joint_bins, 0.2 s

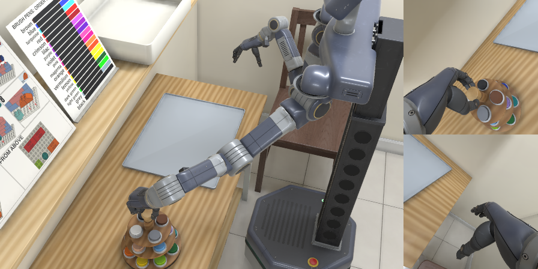R joints 6 12 33 119 16 -100 -33, 402 -341 118, 0 0 -100, 100 0 0, 96, tips 15 -12 123, 21 106 124, 4 106 125, -13 107 122, -28 104 102. L joints 48 69 25 41 13 -100 -75, 485 617 188, 0 0 -100, -94 33 0, 31, tips 16 -23 124, 24 -69 126, 7 -69 125, -10 -43 56, -22 -42 51. Torso joints 557. Base. Camera 63 1384 1357, 22 -68 -70, -95 -31 0

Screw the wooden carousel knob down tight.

128 128 128 128 128 128 128 255 128 128 128 128 128 128 128 128 128 128 128 128 128 128 128 137 146 122 88 133 125 94 41 128 128 128 128 128 128 128 128 128 128 128 128 128 128 128 128 128 128 128
